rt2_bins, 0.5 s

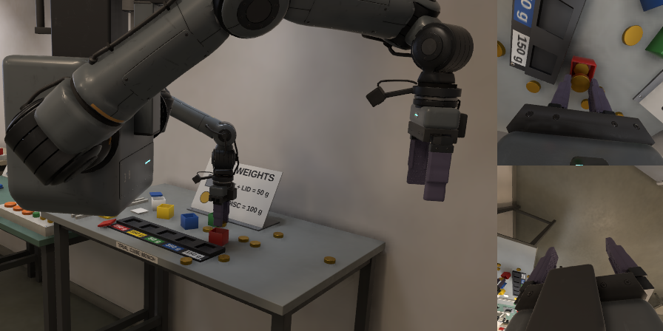R 590 -152 419, 0 0 -100, 0 -100 0, 94. L 181 624 80, 0 0 -100, 32 95 0, 35. Base. Camera 363 -933 595, -6 98 -20, 100 7 5

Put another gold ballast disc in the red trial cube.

0 128 128 128 128 128 128 0 124 131 121 128 128 128 254 128 128 128
